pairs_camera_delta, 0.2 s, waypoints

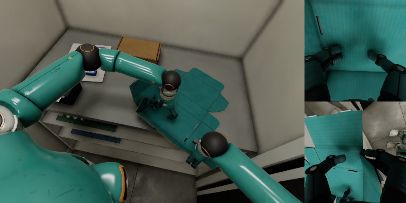R 194 209 656, 9 38 92, -66 71 -23, 40, tips 0 -29 130, 12 28 130, -12 29 130. L 49 53 757, -8 54 84, 75 59 -31, 59, tips 0 38 136, 12 -38 138, -12 -38 138. Base. Camera 667, 7 -55 -83

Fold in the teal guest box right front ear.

R: position x=+21 y=-60 z=+18 rotation rx=+0.0 ry=-0.4 rz=-0.8 grip=-1 thumb thumb_x=+0 thumb_y=+0 thumb_z=+0 index index_x=+0 index_y=+0 index_z=+0 middle middle_x=+0 middle_y=-1 middle_z=+0 | L: position x=-3 y=+6 z=+13 rotation rx=+0.2 ry=-1.0 rz=+0.5 grip=+4 thumb thumb_x=+0 thumb_y=+7 thumb_z=+4 index index_x=+0 index_y=+2 index_z=+1 middle middle_x=+0 middle_y=+0 middle_z=+1 | base forward=+0 left=+0 turn_left=+0.0
